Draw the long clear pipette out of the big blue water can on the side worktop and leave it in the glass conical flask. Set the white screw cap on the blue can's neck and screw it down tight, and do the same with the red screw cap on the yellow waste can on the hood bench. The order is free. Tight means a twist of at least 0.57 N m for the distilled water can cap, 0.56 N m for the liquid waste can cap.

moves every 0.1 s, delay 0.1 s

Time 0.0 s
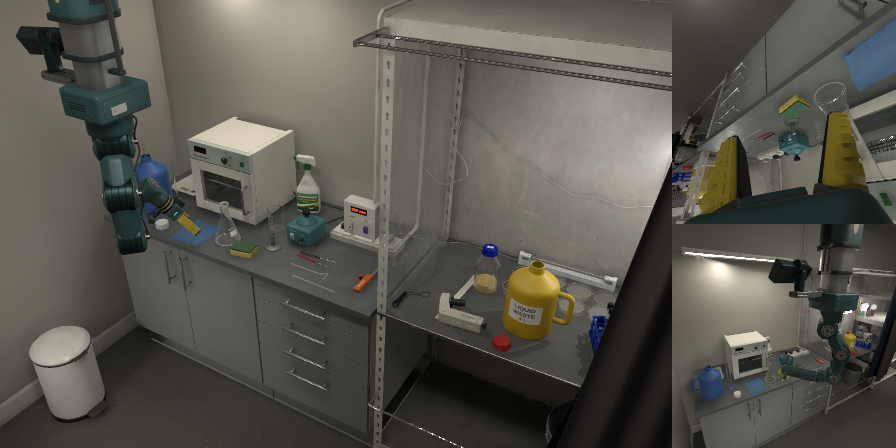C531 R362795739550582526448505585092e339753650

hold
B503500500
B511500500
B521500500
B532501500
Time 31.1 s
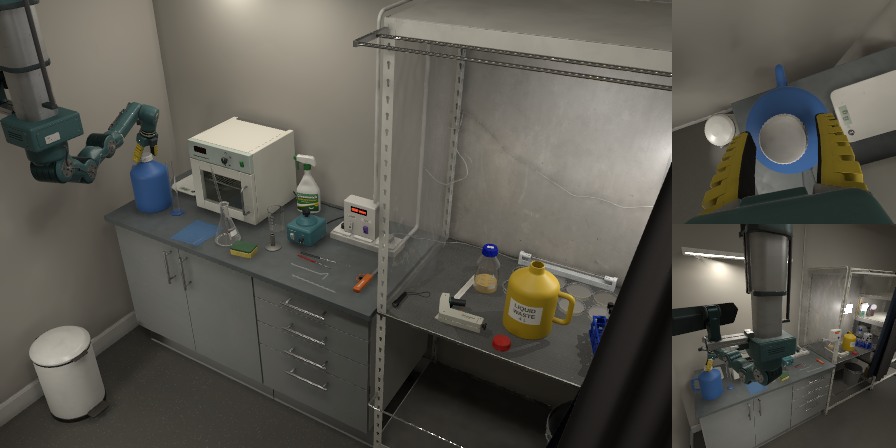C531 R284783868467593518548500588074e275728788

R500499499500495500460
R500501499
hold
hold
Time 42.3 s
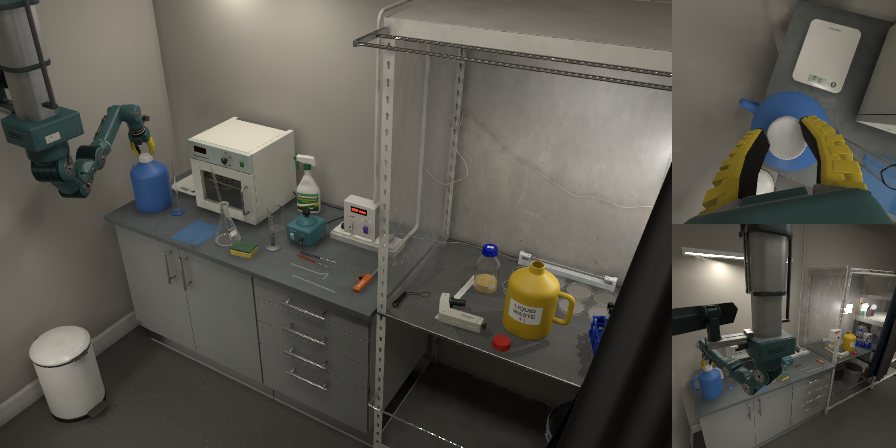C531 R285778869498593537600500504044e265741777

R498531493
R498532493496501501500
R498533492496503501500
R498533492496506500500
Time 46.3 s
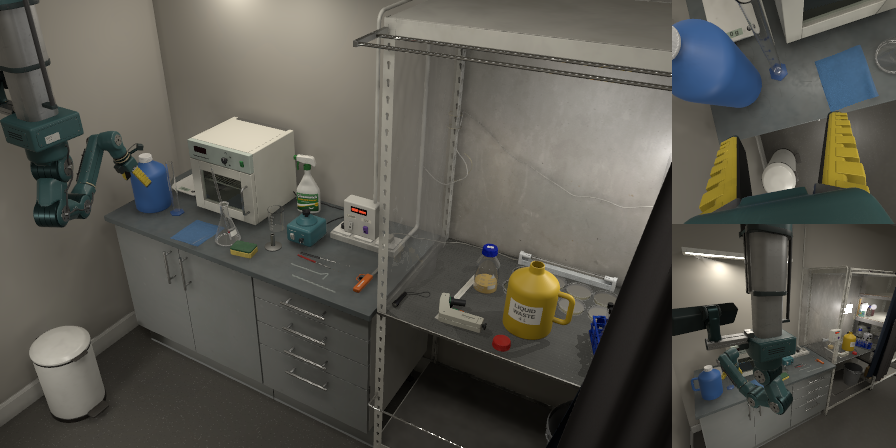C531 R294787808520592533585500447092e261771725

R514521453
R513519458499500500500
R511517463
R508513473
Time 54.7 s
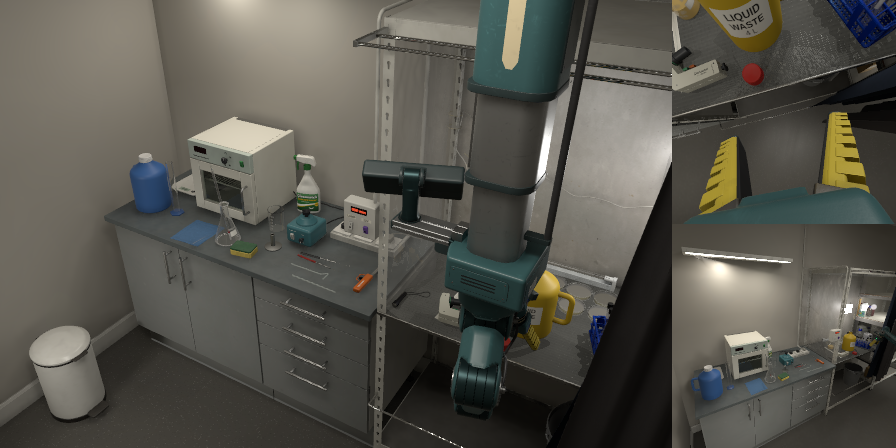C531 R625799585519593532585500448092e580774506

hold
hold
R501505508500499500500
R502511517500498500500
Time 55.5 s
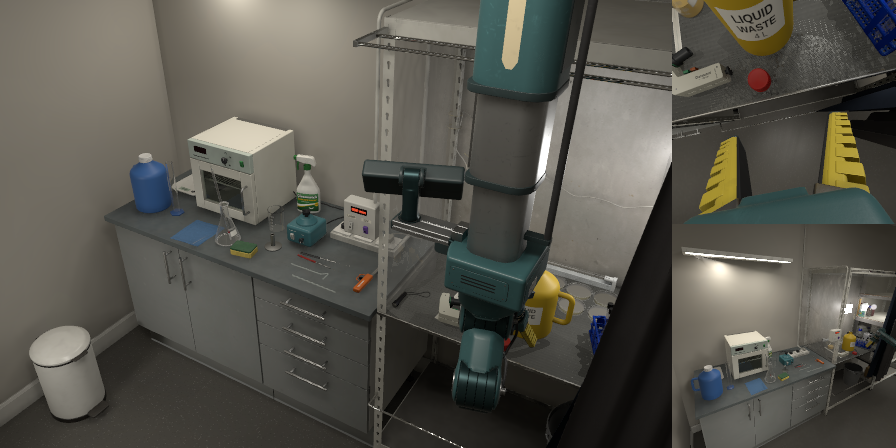C531 R626807598517593533588500452092e583777518

R505527540501495500500
R504527539501495500500
R504525536501496499500
R503522530501497499500
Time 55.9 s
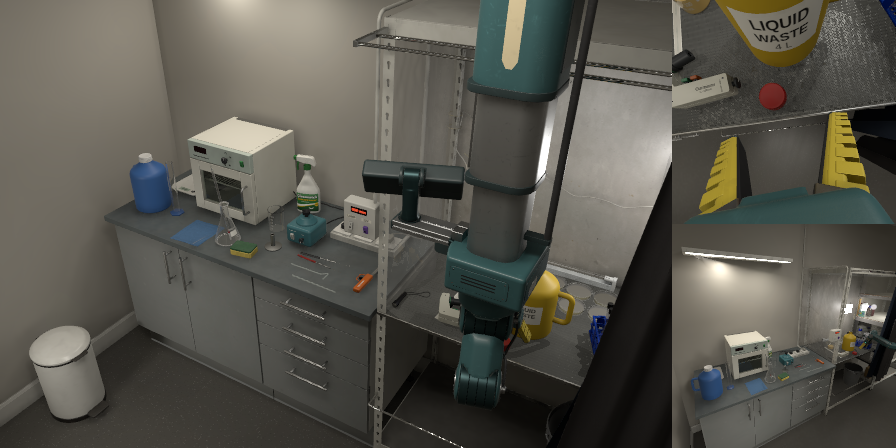C531 R628817613515593534591501458092e586778528

R502517522
R502512515501499500500
R501506507
R500502502
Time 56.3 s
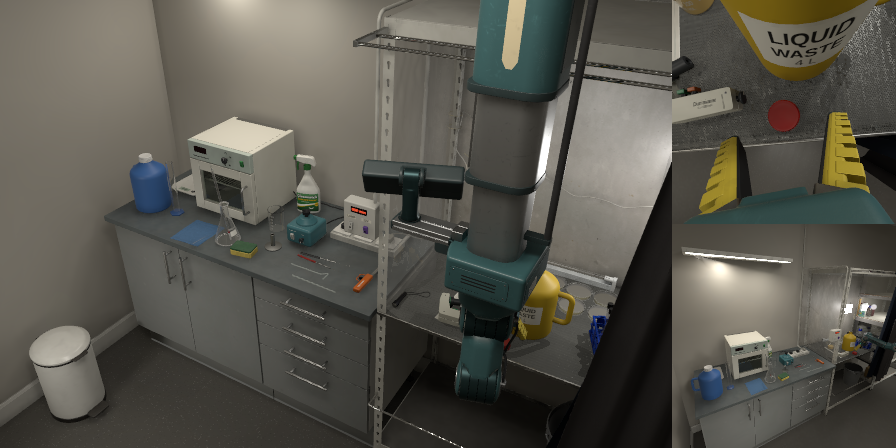C531 R629825623514593535592501461092e588779536

Re501505501
hold
hold
hold
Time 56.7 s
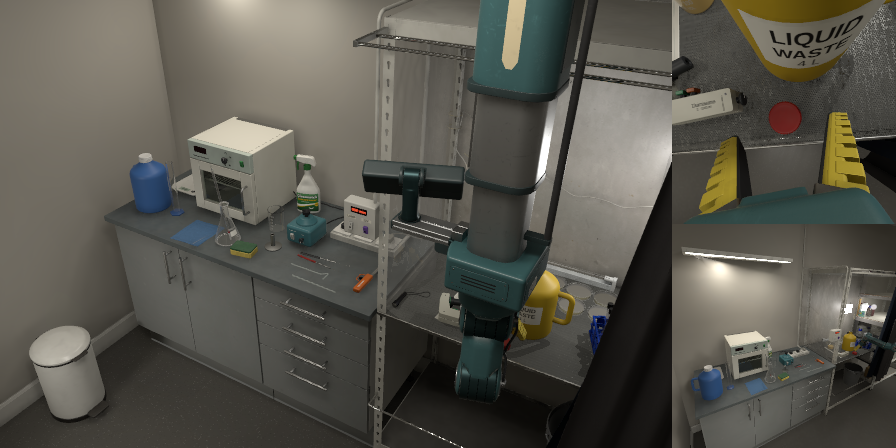C531 R629826624514593535592501461092e588779536

hold
hold
hold
R499500500
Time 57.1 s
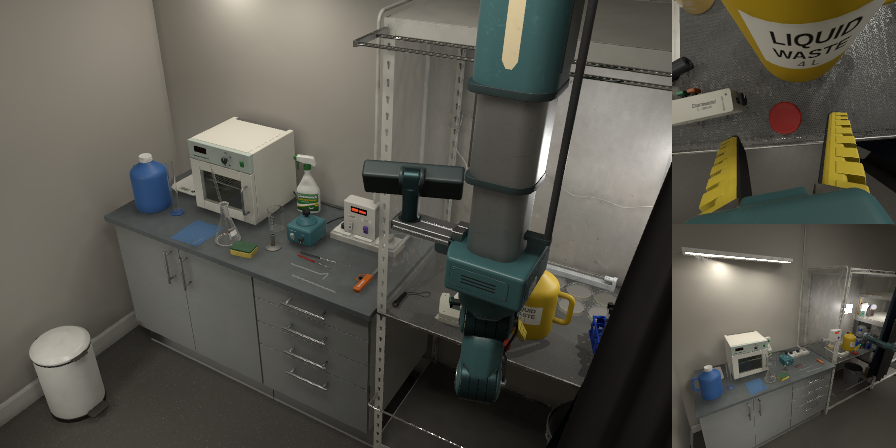C531 R629826624514593535592501461092e588779536

hold
hold
hold
R501506503500500500482
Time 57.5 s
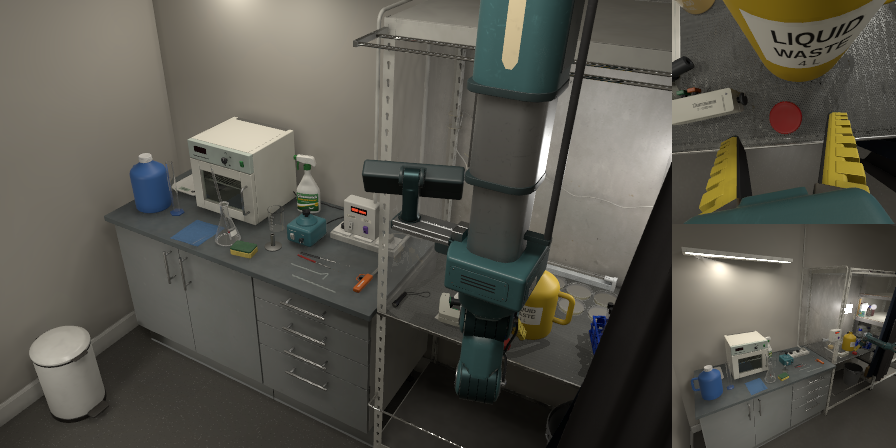C531 R629826624514593535592501461092e588779536

R502514505
R503518506
R503519506
R503519506
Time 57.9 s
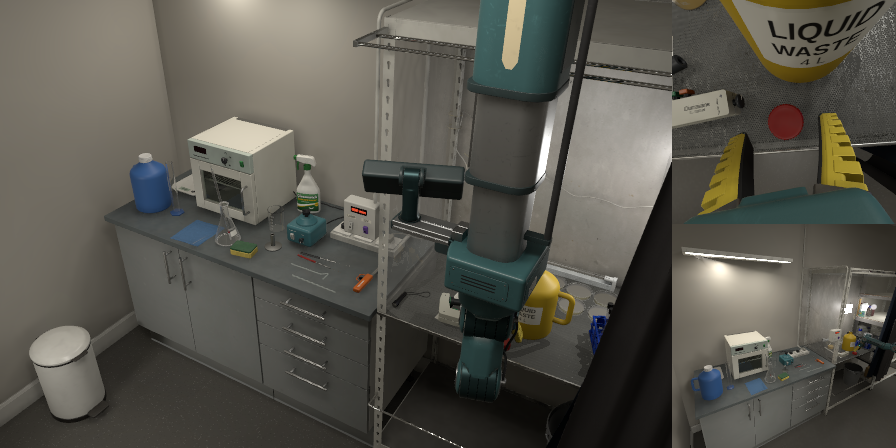C531 R630832626514593535592501461074e589780539

R503519506
R503516505
R502512504
R501507502
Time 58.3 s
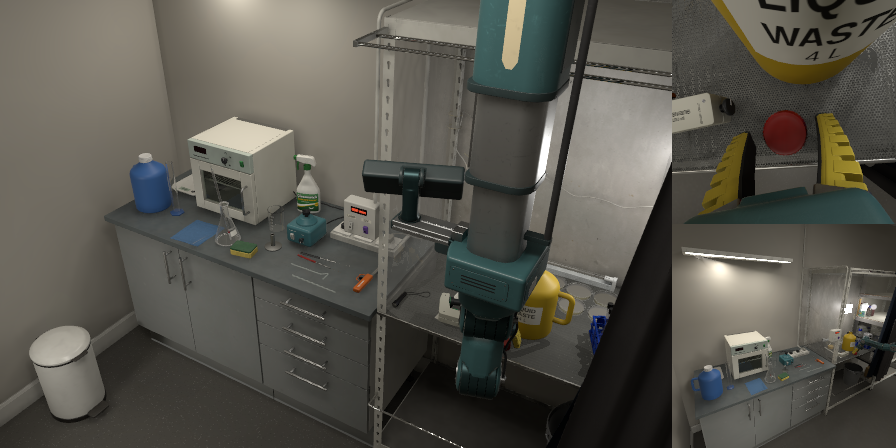C531 R631839628514593535592501461074e589781541

hold
hold
R500500500500500500460
R500500500500500500460
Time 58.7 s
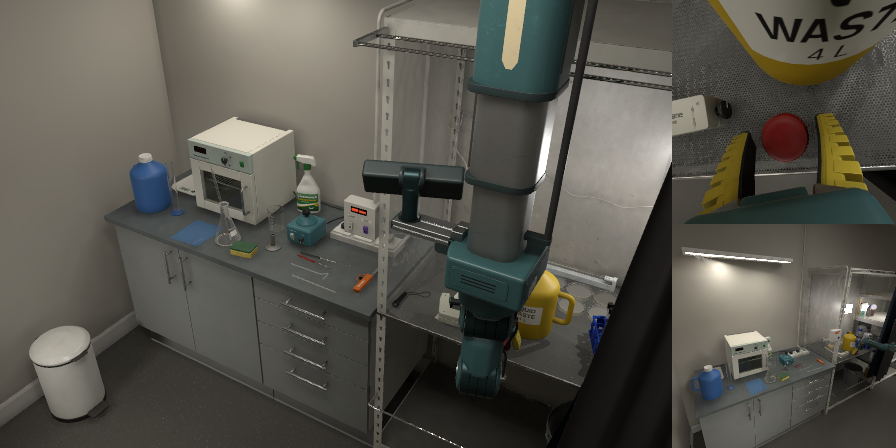C531 R631840629514593535592501461074e589781541

R500500500500500500460
R500500500500500500460
R500500500500500500460
R500500500500500500490
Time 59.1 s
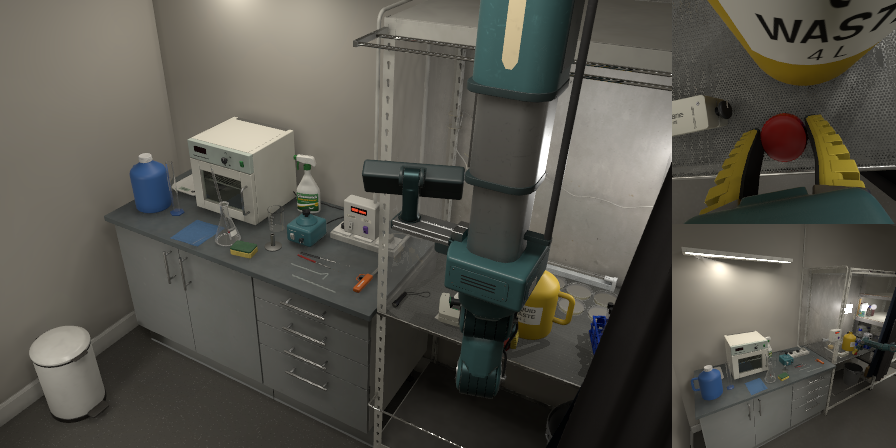C531 R631840629515593535592501461053e589781541

R500500500500500500490
R500500500500500500490
hold
hold
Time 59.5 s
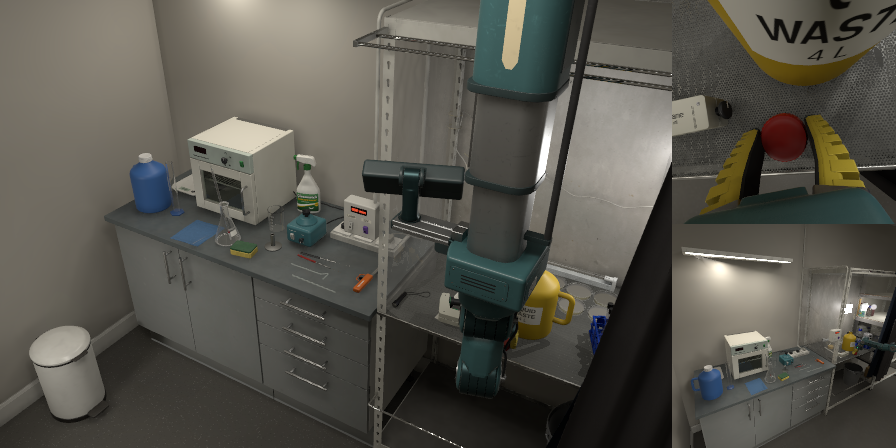C531 R631840629515593535592500461053e589781541

hold
hold
R499491500500497500500
R499480499500494500500
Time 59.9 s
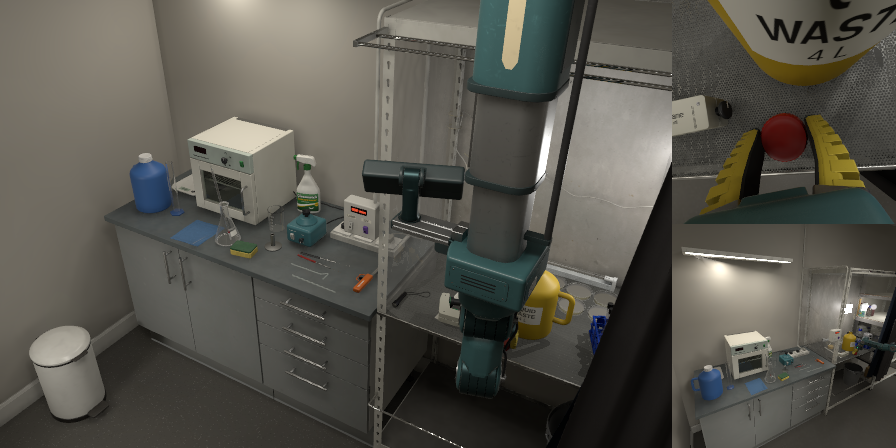C531 R631840629514593535592500461053e589781541

R499467499500491500500
R499459499499489500500
R498453499499488500500
R498450499499487501500
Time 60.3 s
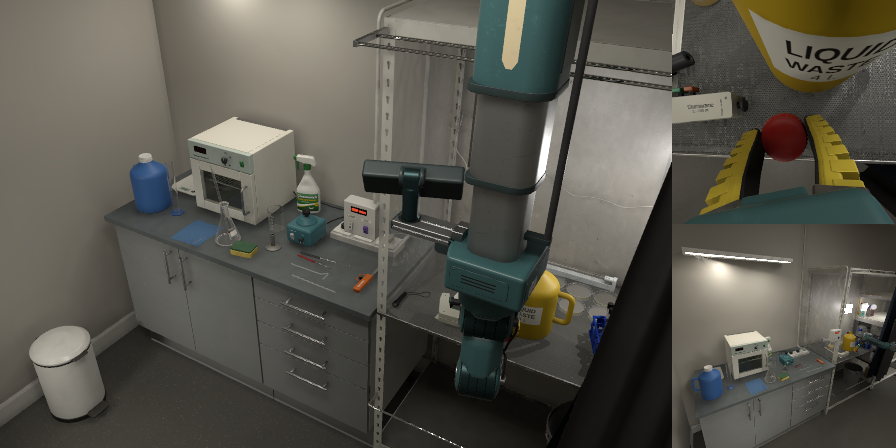C531 R630825628510592537597500474053e590778541

R498449499499486501500
R498449499500486500500
R498449499500485500500
R499449499499484501500
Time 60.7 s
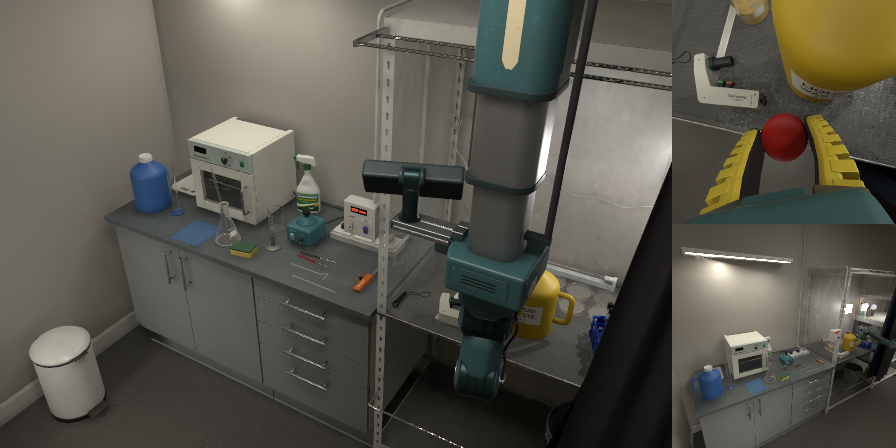C531 R629803627502592538600500495053e592772544

R502449503499481501500
R505452505499479500500
R510456509500478500500
R515461514500478500500
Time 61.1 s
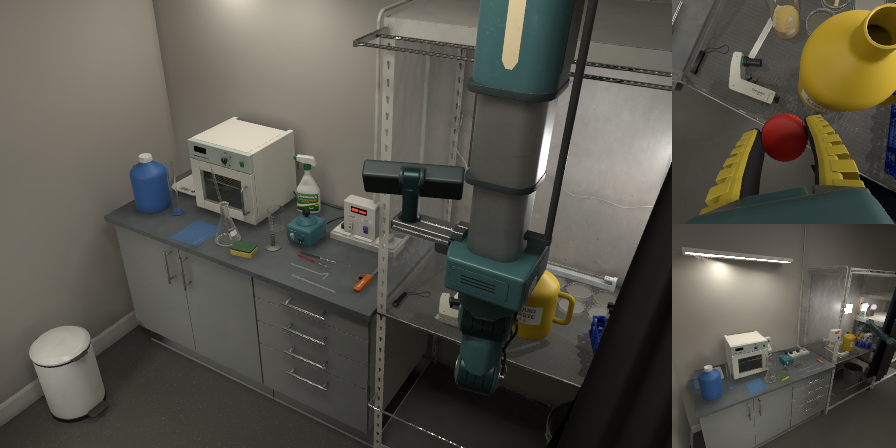C531 R630784628492593537598500520053e597764551

R522467520500478500500
R527474525500479500500
R530482528500481500500
R530490528501483499500
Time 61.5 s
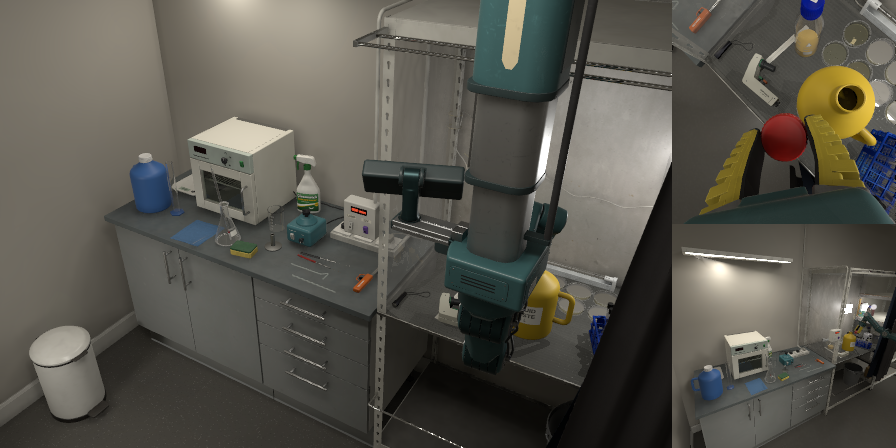C531 R639770636480593531586501551053e608749565

R528496526501486499500
R525500523501489499500
R523501521501490499500
R519502517501492499500
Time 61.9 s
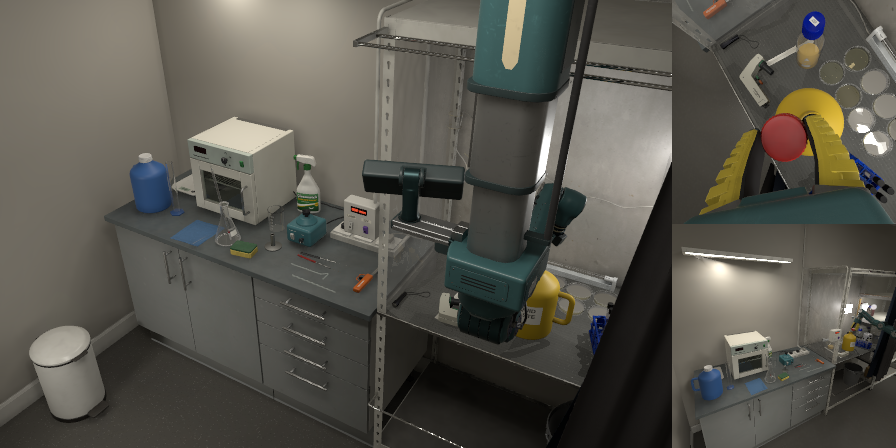C531 R650767648473593526572502569053e618732577

R514502513501494499500
R507502507501497498500
hold
R500502501500500500500
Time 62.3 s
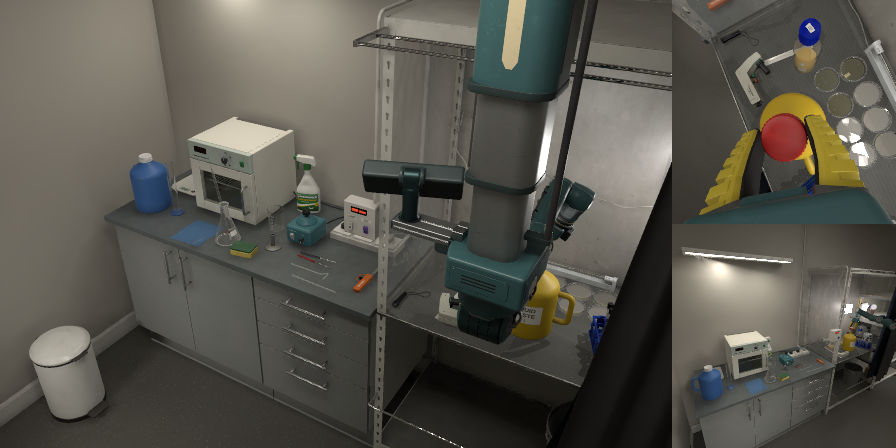C531 R656767653471593524565500576053e623720582

hold
R501500500
R500502499
R501508500500502499500
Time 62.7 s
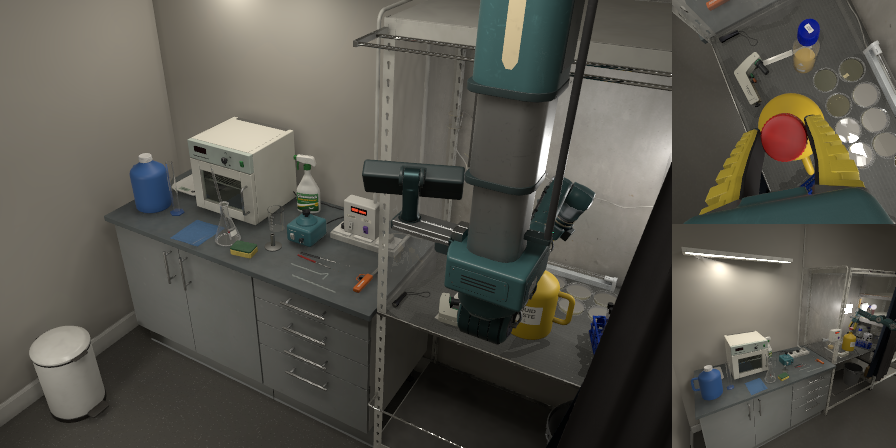C531 R656768653471593524565501576053e623719583

R502516501500503500500
R502521500500502500500e500508500
R502519501500502500500
R501515500
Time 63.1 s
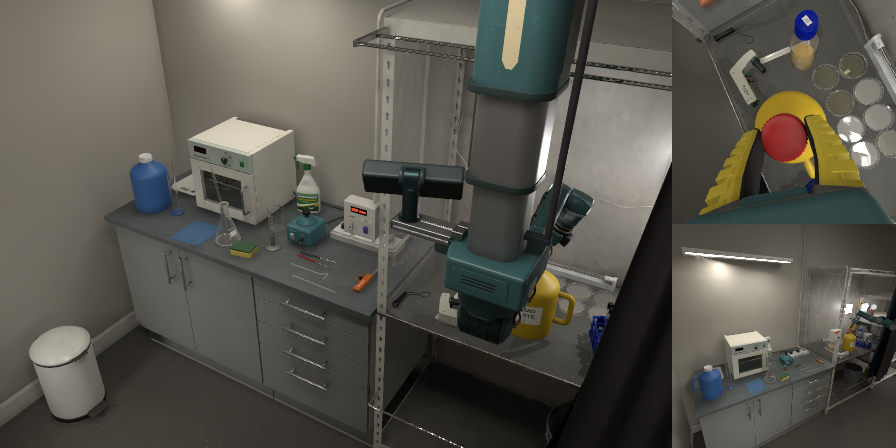C531 R657774653472593525567501574053e623723582

R500512500
R500509500
R499509500
R499510500
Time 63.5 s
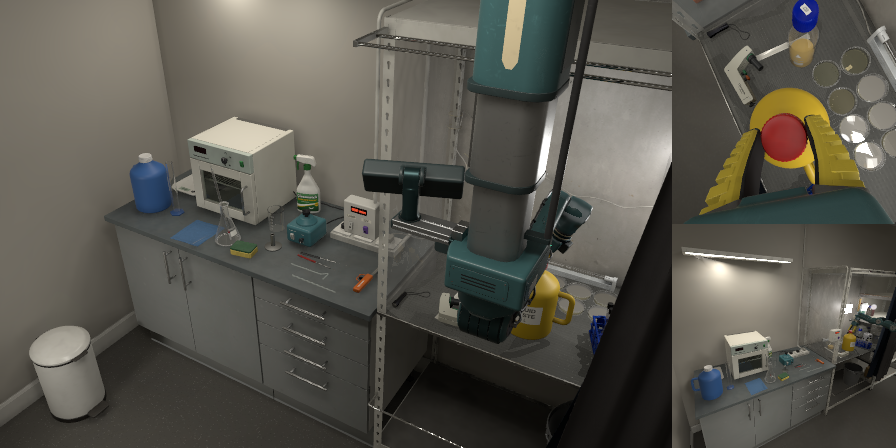C531 R657779653472593525568501574053e623726582

R500510500
R500506499
hold
hold
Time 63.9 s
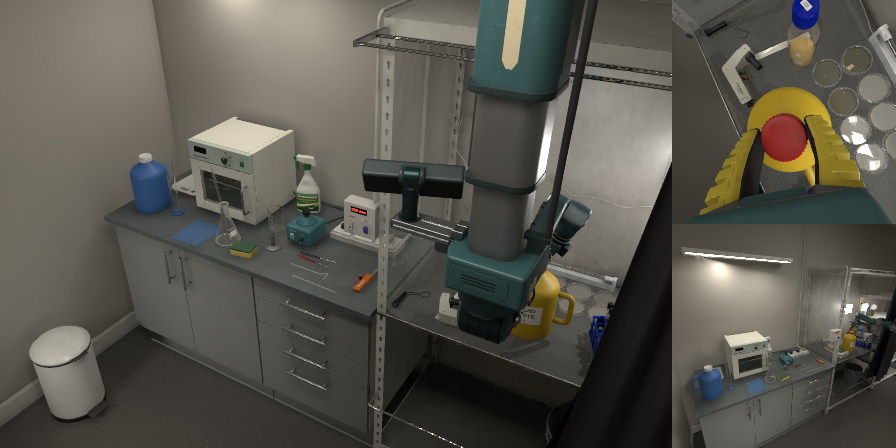C531 R657781653472593525568500574053e623727582

R499506499499506500500
R499506499499513500500
R499506499499522500500
R499506500499528501500
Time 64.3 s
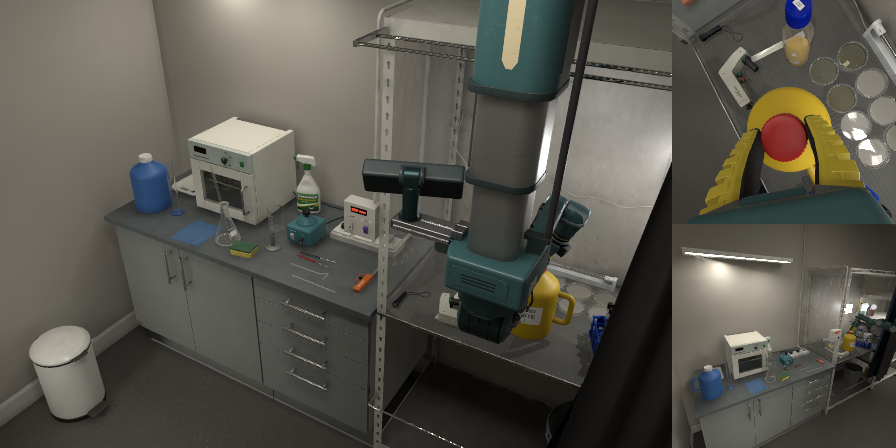C531 R657781653476593529577500564053e620732579

R499506499499530501500
R499506499499531501500
R499506499499531501500
R499506499499531501500
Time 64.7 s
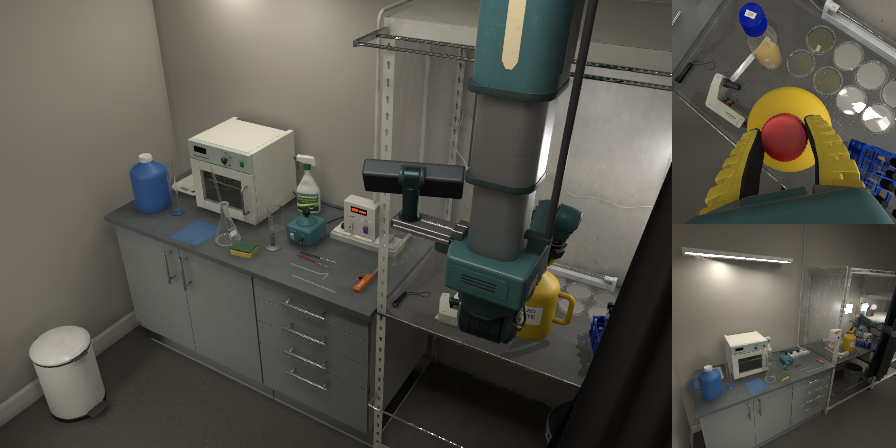C531 R657781653491593536597500524053e614740575

R499506499500531501500
R499506499500531501500
R499506499499531501500
R499506499499531501500
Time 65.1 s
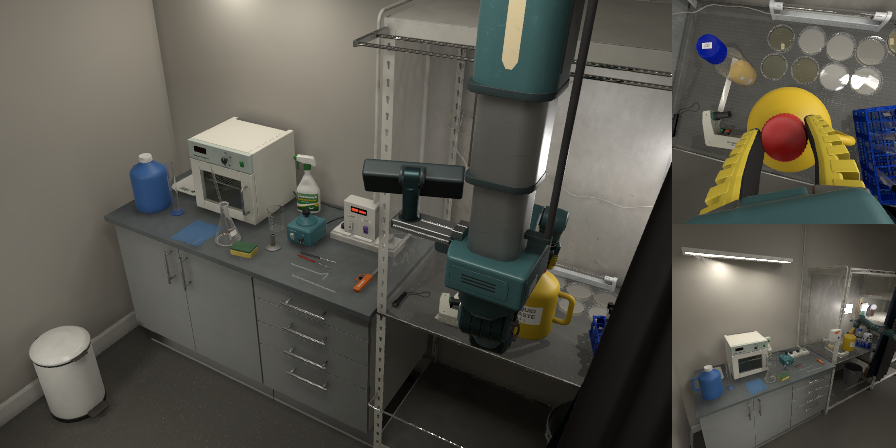C531 R658782653508593537598500479053e609745573

R499506499500531501500
R499506499500531501500
R499506499499531501500
R499506499499530501500
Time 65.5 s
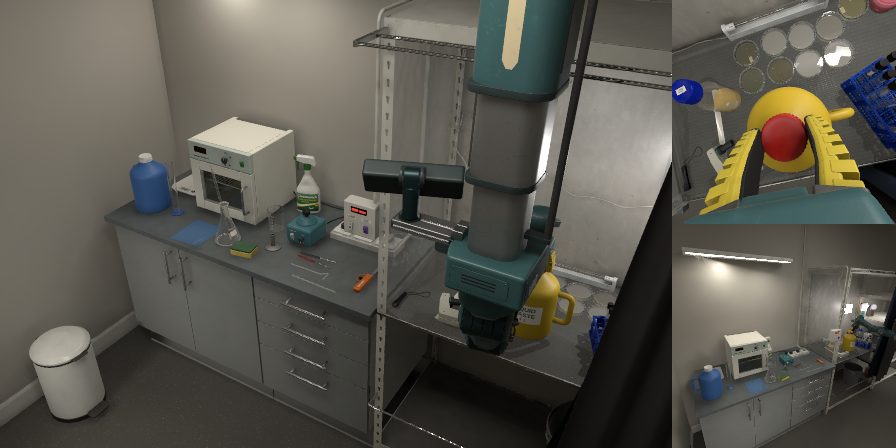C531 R658782653523593529578500438053e605745575

R499506499500530501500
R499506499500531500500
R499506499500531500500
R499506499500530501500
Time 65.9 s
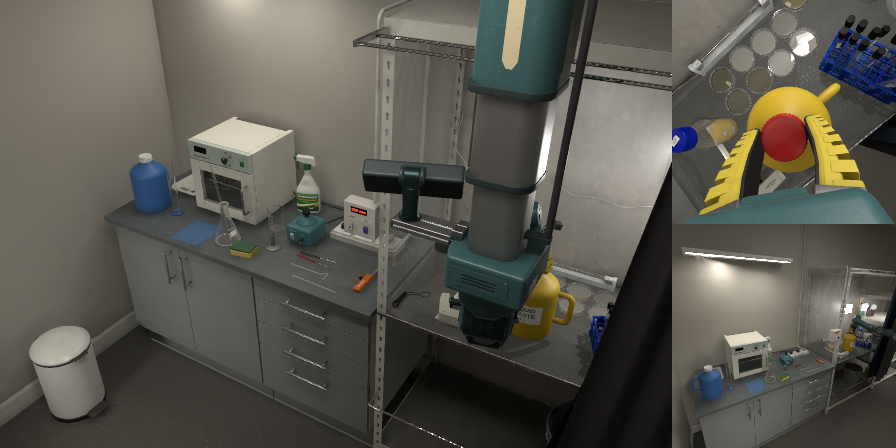C531 R658782653534593516543500410053e603742580

R499506499500525501500
R499506499500518500500
R498506500500510500500
hold
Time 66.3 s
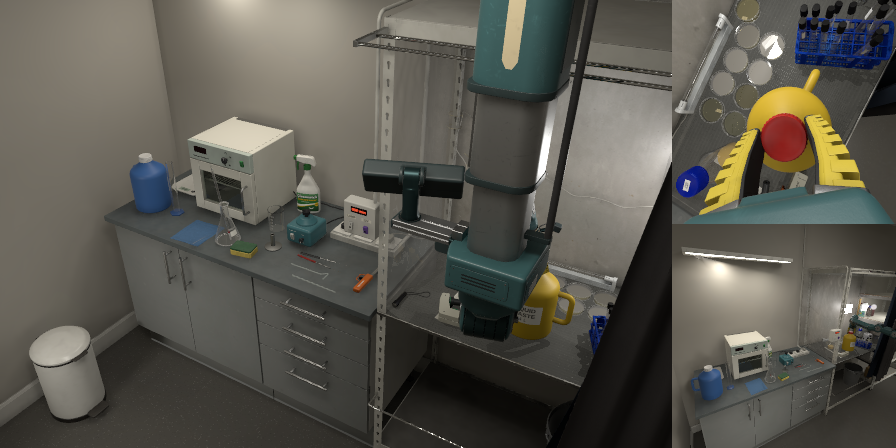C531 R658782652537593505514500401053e603738584

hold
R499503501500500500522
R499501501
R499500502501500500500
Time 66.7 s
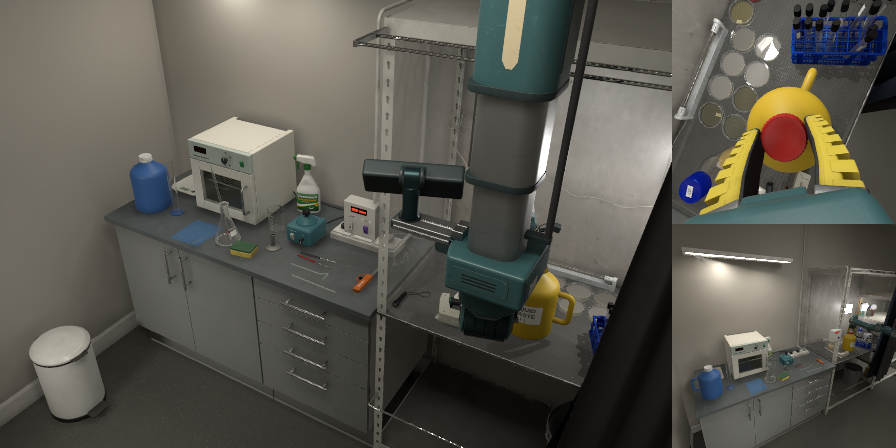C531 R658782652537593504511500401056e603737585

R500498501501498500500
R500499500500489500500
R500501500500478500500
R500501501500465500500
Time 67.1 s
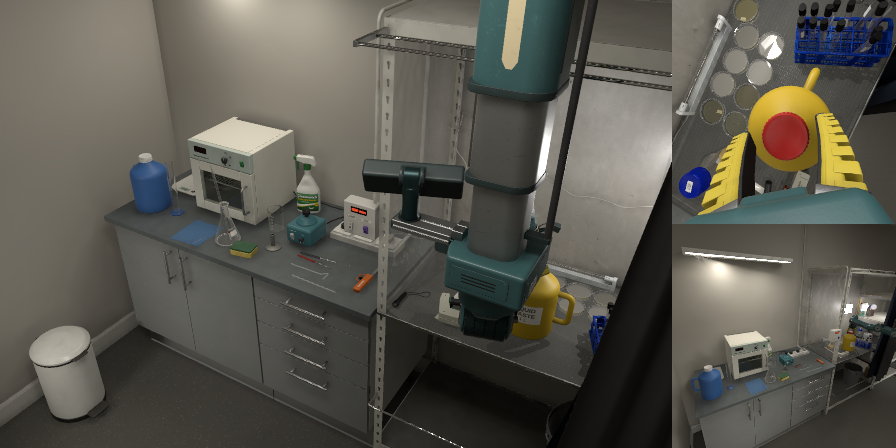C531 R658782653537593507518500402074e603739584

R500501501500455500500
R500501501500451500500
R500501501500449500500
R500500501500449500500
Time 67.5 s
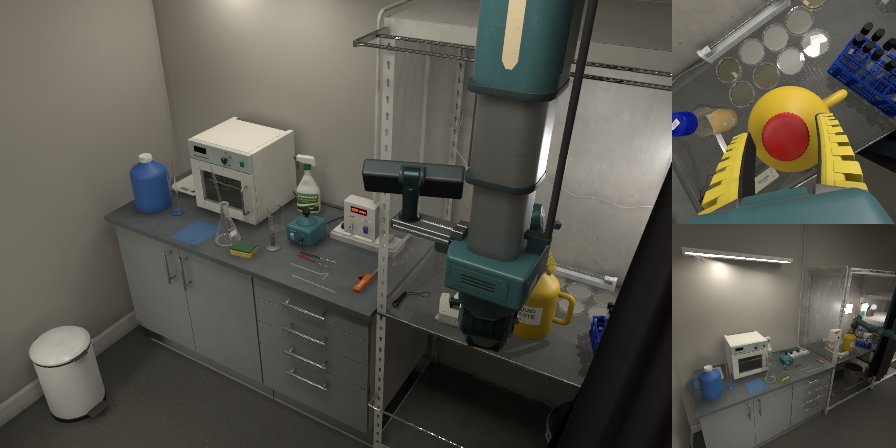C531 R658782653523593529578500437074e606746575

R499500500500449500500
R499500500500449500500
R499501500500449500500
R499500500500450500500
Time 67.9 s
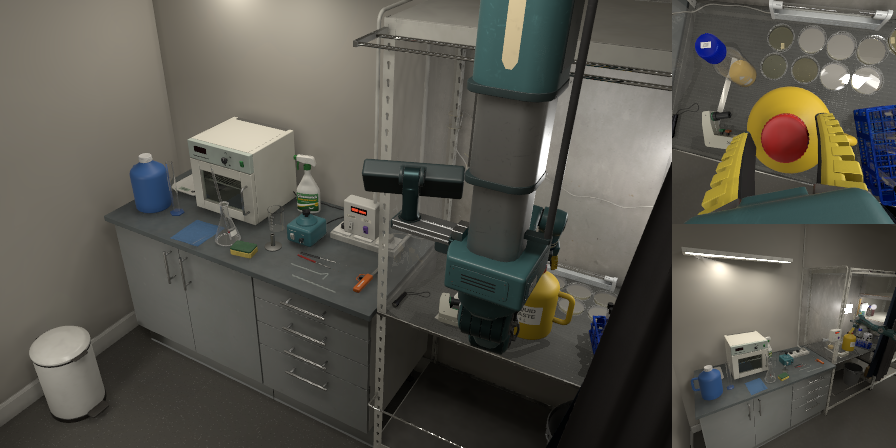C531 R657782653500593537600500499074e612743574

R499500500500452500500
R499499500500460500500
R500500499500471500460
R499500499500484500460
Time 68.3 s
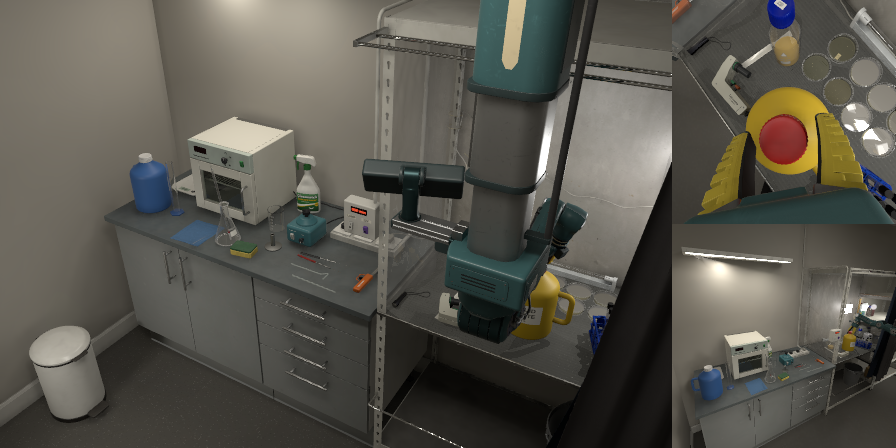C531 R657783654476593529577500563074e621731580

R500500500500494500460
R500500500500499500460
R501500501500501499490
R501501501500501499490
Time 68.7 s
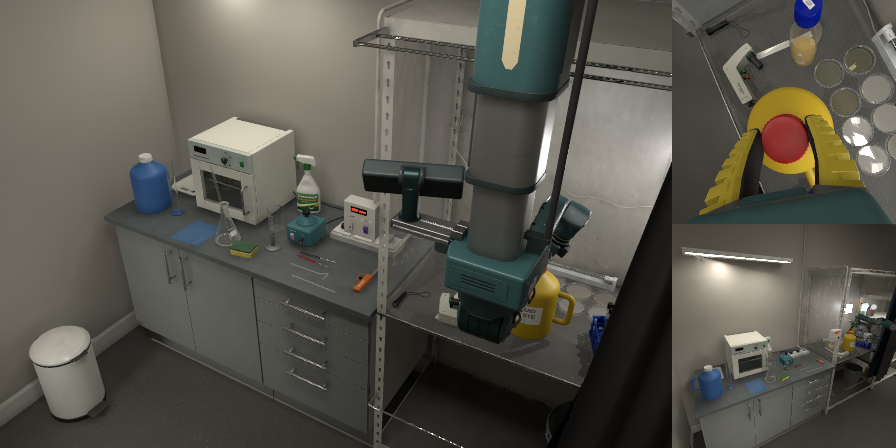C531 R657782653471592525567501574054e623726583

R501501501500501499490
R501503501500507500490
R501504501500514500500
R501506500500523500500
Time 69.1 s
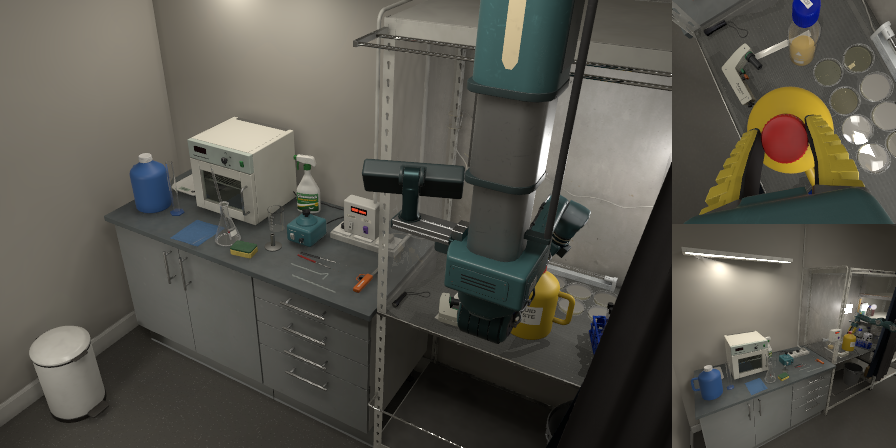C531 R657782653472593526570501572053e622727582

R500508500499531500500
R501508500499534500500
R501508500499535500500
R501508499499535500500
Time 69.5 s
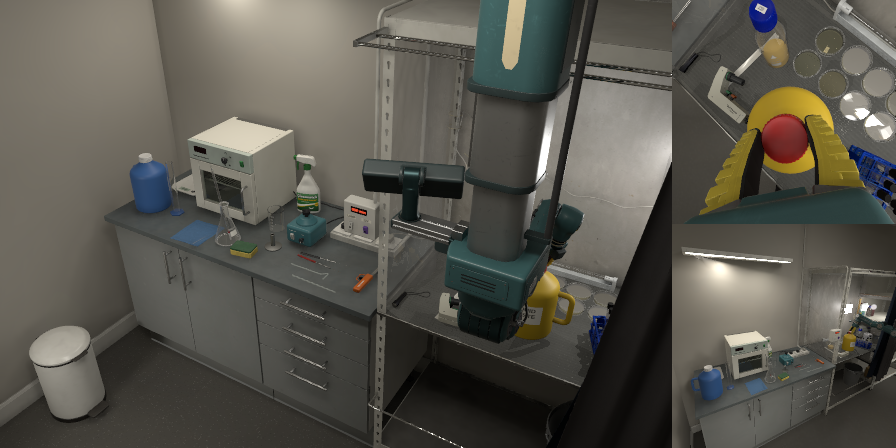C531 R657782653485593534592501538053e617736576

R501508499499535500500
R501508499499535500500
R500508499499535500500
R500508498499535500500
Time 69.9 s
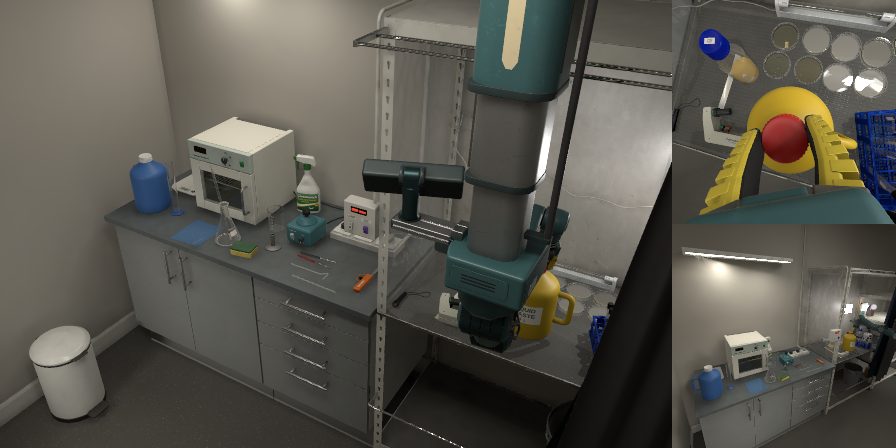C531 R657783654504593537599501488053e610743573

R500508498499535500500
R500508498499535500500
R500508498499534500500
R500508498499534500500
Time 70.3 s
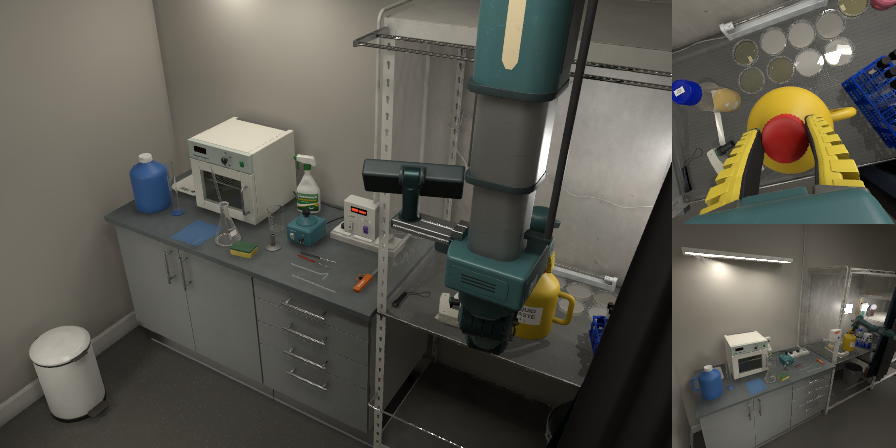C531 R658783653523593529577501436053e605744576

R500508498499535500500
R499508498499535500500
R499508497499534500500
R499508498500528500500
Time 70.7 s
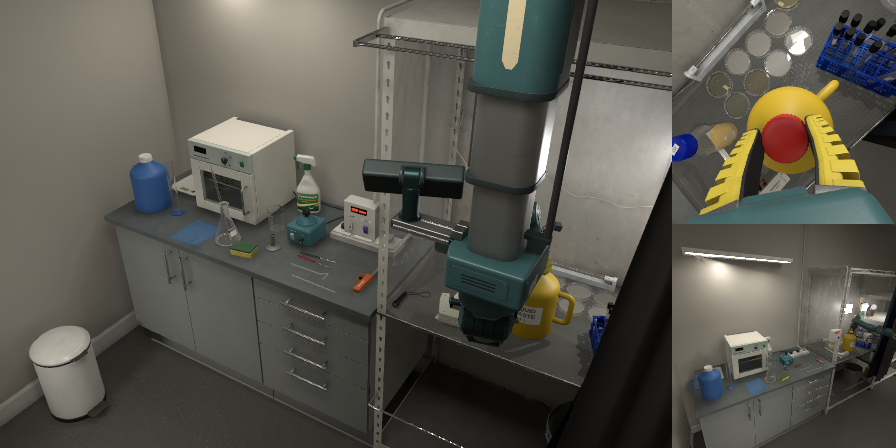C531 R658783653535593514536500407054e603740581

R498508498500521500500
R498508498499512500500
hold
hold
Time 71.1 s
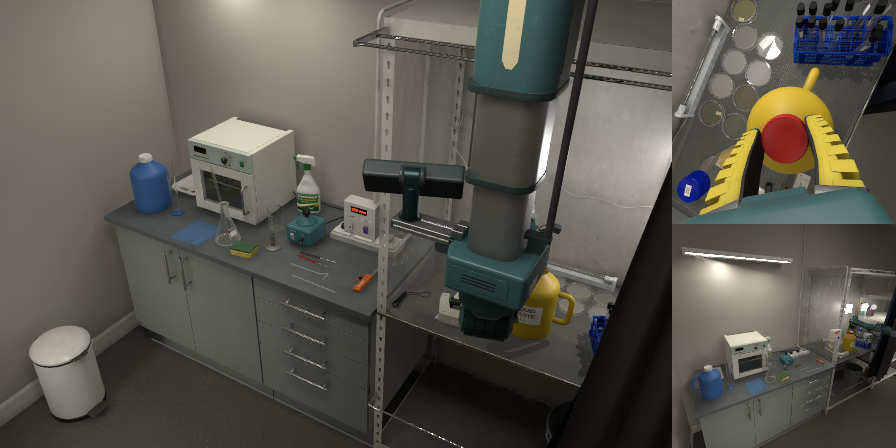C531 R659783653537593505512500401054e603737584

R498504499500501500523
R499502500
R499501501
R500497502501498500500
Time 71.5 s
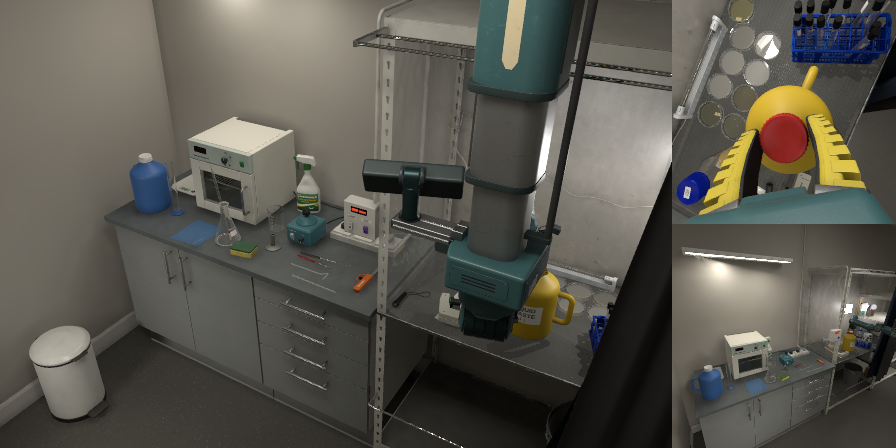C531 R658784652537593504511500401062e603737584

R500499500500489500500
R500501499500478500500
R500501501500465500500
R500500501500455500500
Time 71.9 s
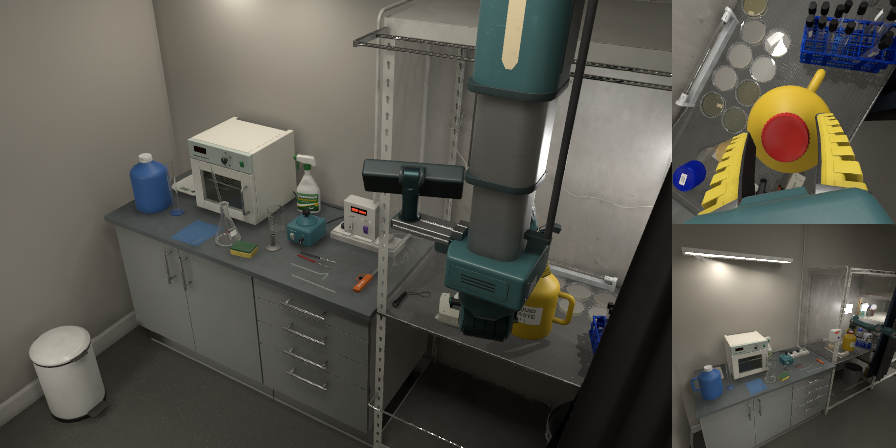C531 R658783653536593511528501404075e603740582

R500500501500451500500
R499500501500450500500
R499500501500449500500
R499500500500449500500
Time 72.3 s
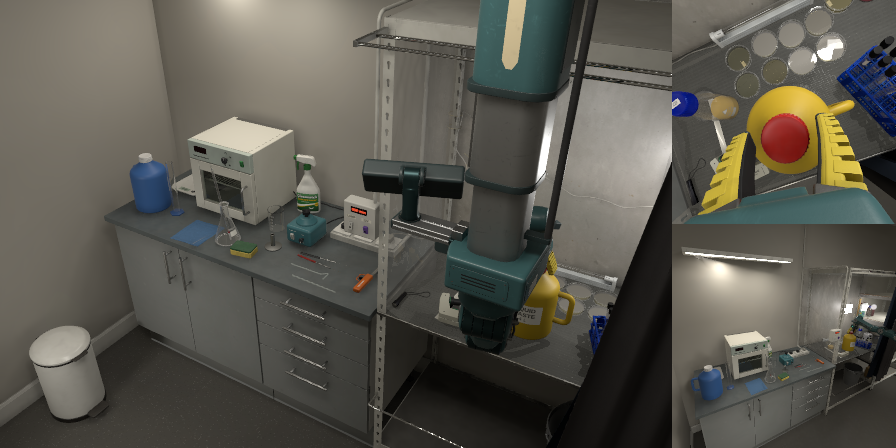C531 R658783653520593531583501445075e606745574

R499499500500449500500
R499500500500449500500
R499500500500449500500
R499500500500451500500
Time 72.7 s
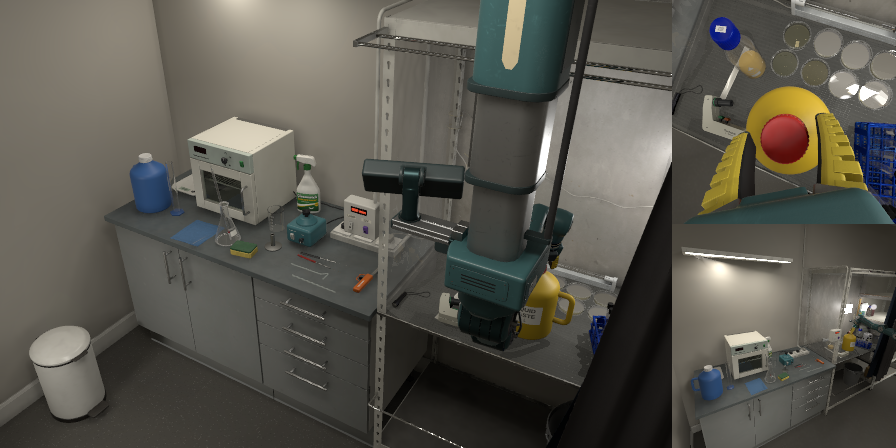C531 R657783654489593536596500527075e617737576

R499499500500460500500
R500499499500471500460
R499500498500484500460
R500499499500495500460
